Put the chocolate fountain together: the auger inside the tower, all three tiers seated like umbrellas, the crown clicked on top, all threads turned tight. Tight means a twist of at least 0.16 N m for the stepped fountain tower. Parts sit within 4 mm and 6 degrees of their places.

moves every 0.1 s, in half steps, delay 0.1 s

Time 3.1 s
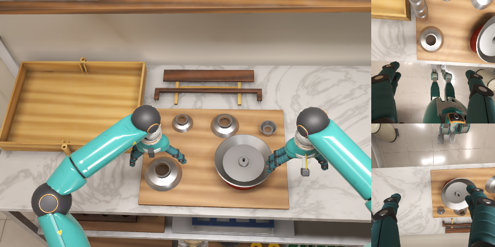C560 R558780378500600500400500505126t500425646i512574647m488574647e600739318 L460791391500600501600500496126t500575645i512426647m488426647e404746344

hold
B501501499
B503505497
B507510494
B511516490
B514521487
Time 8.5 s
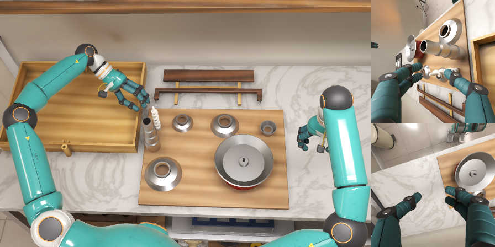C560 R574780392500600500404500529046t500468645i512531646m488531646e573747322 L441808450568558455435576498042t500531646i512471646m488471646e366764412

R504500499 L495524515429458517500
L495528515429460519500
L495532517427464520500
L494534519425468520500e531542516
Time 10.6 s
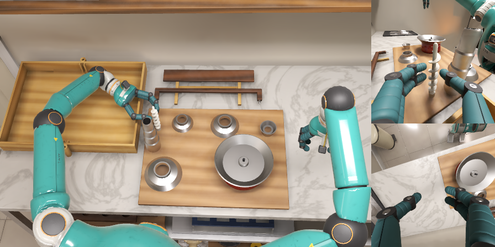C560 R575780392500600500404500529046t500468645i512531646m488531646e573747322 L449826453581524447445500416022t500520646i512481647m488481647e378784419

L505502497t500491497i500507498m500507498
Lt500496500i500503500m500503500
Lt500496500i500504500m500504500
Li500503501m500503501
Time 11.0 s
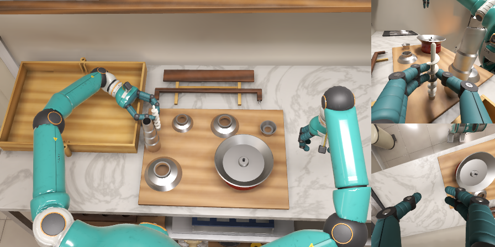C560 R575780392500600500404500529046t500468645i512531646m488531646e573747322 L450826452581524447445500416008t500512645i512487646m488487646e378784419

Lt500492497i500506498m500506498
Lt500483491i500513494m500513494
Lt500483492i500513494m500513494
Lt500486493i500512495m500511495
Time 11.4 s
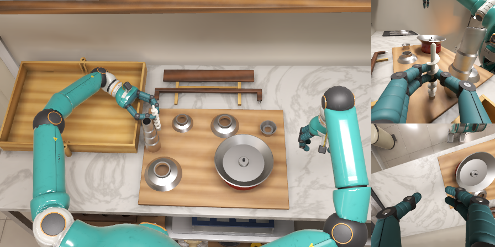C560 R575780392500600500404500529046t500468645i512531646m488531646e573747322 L450826452581524447445500416002t500509644i512490646m488490645e378784419

Lt500487494
hold
L500494500
L500488500
L500478500
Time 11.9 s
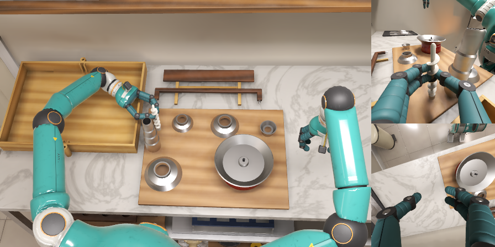C560 R575780392500600500404500529046t500468645i512531646m488531646e573747322 L450826452581524447445500416002t500509644i512490646m488490645e378784419

L500472500
L500474500
L500484500
L500492500
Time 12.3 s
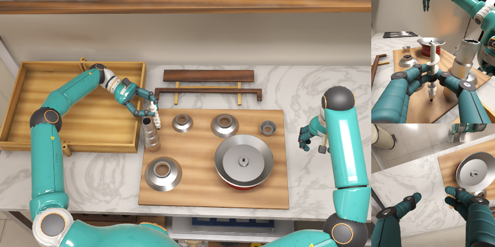C560 R575780392500600500404500529046t500468645i512531646m488531646e573747322 L450820452581524447445500416002t500509644i512490646m488490645e377780419

hold
Lt500488495i500510496m500510496
hold
L502498500
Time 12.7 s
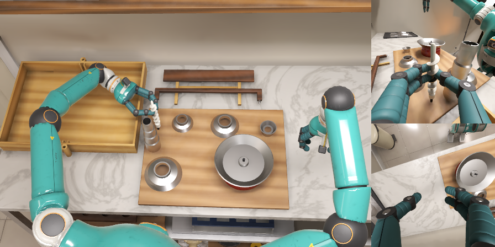C560 R575780392500600500404500529046t500468645i512531646m488531646e573747322 L450820452581524447445500416002t500509644i512490646m488490645e377780419

L517492497
L536482495502500500500t500489495m500509496
L565468488t500490496i500509497m500508497
L592456479t500491496e539464497
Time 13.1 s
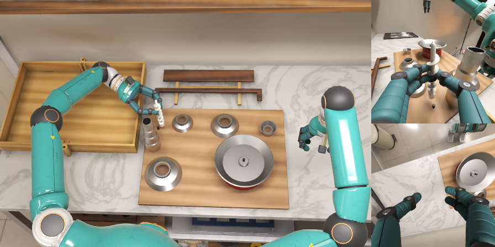C560 R575780392500600500404500529046t500468645i512531646m488531646e573747322 L458816451581524447445501416002t500509644i512489646m488490646e380778419

L606452468502498500500i500508497
L608452460502494502500t500492496m500507497
L605458451502490502500i500507497
L605460443502488500500t500493497m500506498
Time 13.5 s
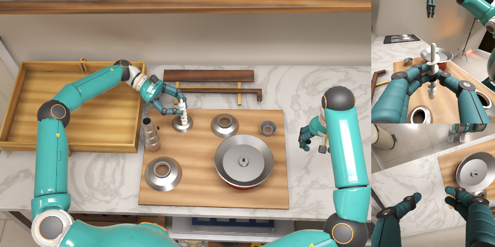C560 R575780392500600500404500529046t500468645i512531646m488531646e573747322 L481806443583526450448501414003t500509644i512489646m488490646e387768418

L602466434502484500500
L599472430502480502500e515452487
Re498496498 L600480428502476502500e521458486
L600486426502474502500e529462485
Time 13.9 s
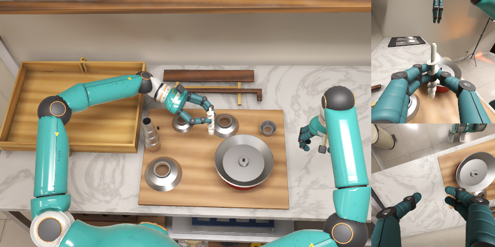C560 R575780392500600500404500529046t500468645i512531646m488531646e573747322 L501800431588527460458502409003t500510644i512489646m488490646e390761416

Re502506502 L597496429502474502500t500493497i500506498e541474490
L592494434502478500500e544488492
L569506450500484500500e537506499
L545500468500490500500t500494497m500505498
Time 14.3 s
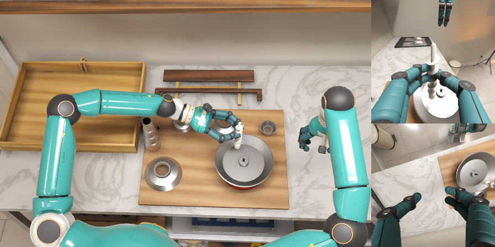C560 R575780392500600500404500529046t500468645i512531646m488531646e573747322 L523799415593528477475502403003t500510644i512489646m488490646e401756414

L521502486
hold
hold
hold
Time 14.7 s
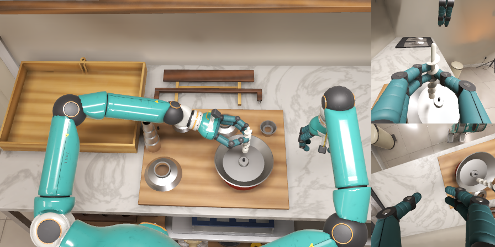C560 R575780392500600500404500529046t500468645i512531646m488531646e573747322 L526799414594528479477502403003t500510644i512489646m488490646e403757414

L497500493t500492497i500507497m500507498
L495500485500500498500
L492508476
L491514474498500498500
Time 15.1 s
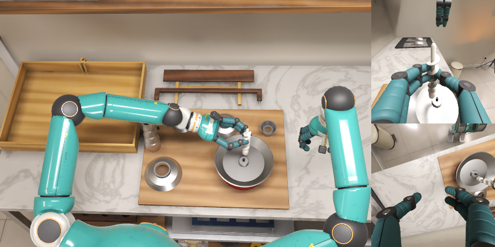C560 R575780392500600500404500529046t500468645i512531646m488531646e573747322 L525800411594527479477502403003t500510645i512489646m488490646e401759415

L496520481t500493497m500505497
L499522494t500494498i500505498m500505498
L500522498t500495498m500504498
L500522500
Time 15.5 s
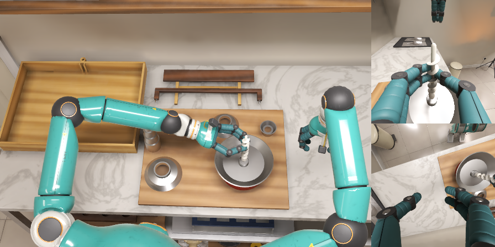C560 R575780392500600500404500529046t500468645i512531646m488531646e573747322 L524804408594527479477502403003t500510645i512489646m488490646e400764417

L500514500
L500510500
hold
hold
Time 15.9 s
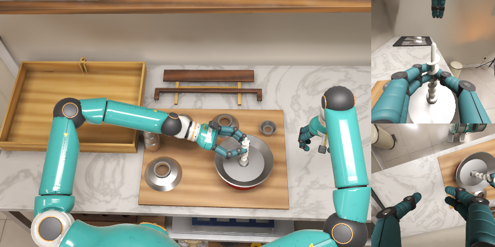C560 R575780392500600500404500529046t500468645i512531646m488531646e573747322 L524806408594527479477502403003t500510645i512489646m488490646e400766417

hold
Rt500491500i500509500m500509500 Lt500497499i500502499m500502499
Rt500490500i500510500m500510500 L500500502t500501500i500501500m500501500
Lt500502500i500499500m500499500
L500500500500500498500t500503500i500497500m500497500
Lt500503500i500496500m500496500
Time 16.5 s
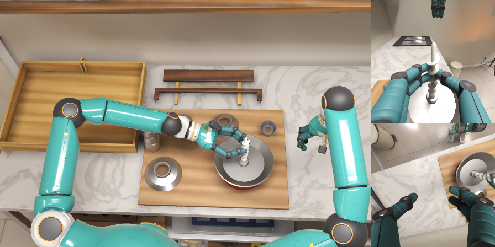C560 R575780392500600500404500529064t500459645i512540646m488540646e573747322 L524806409594527479477502403006t500512645i512488646m488489646e399767418

R498500502500498500500 Lt500508500i500492500m500491500
R485498501500490500500 Lt500516500i500484500m500484500
R467498500500478500500 Lt500517500i500484500m500484500
R437498500500458500500 L491498502
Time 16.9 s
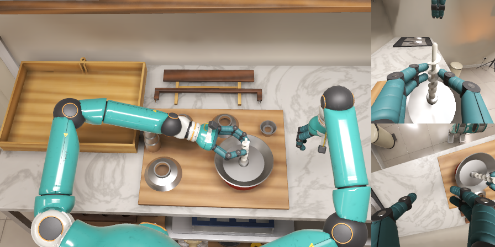C560 R573780392500600500403500523066t500458645i512541646m488541646e573747322 L524806408594526479477502403029t500524645i512477646m488478646e399767418

R410498501500442500500 L483494505m500494500
R394498500500432500500e488484510 L470490506
R388500501500426500500e485480515 L459488510
R386502500500420500500e484482521 L442484515
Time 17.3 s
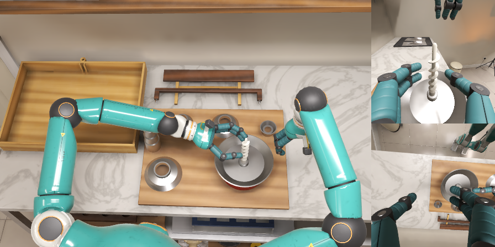C560 R553779392501600500402501479066t500458645i512541646m488541646e571744324 L520805409594526479477502403046t500532645i512469646m488469646e393765417

R388508501502418498500e483484525 L425480520
R392512501503418496500e482488529 L404480524
R392514499503416496500e477486534 L389474527
R394520500503418494500e475486536 L384476530
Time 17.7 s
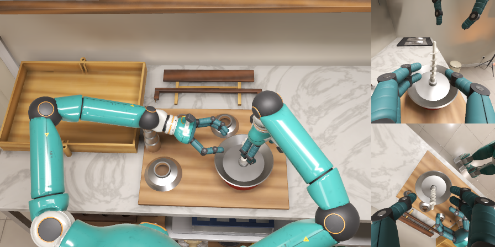C560 R529781392503600503432504426066t500458645i512541646m488541646e567741331 L502800414594526479478502403046t500532645i512469646m488469646e376758413

R394524500506418491500e472486539 L384478532
R396530500509418487500e467484544 L383482534
R396534502512420482500e458482549 L383484534
R395542504515424476500e446482557 L381486534
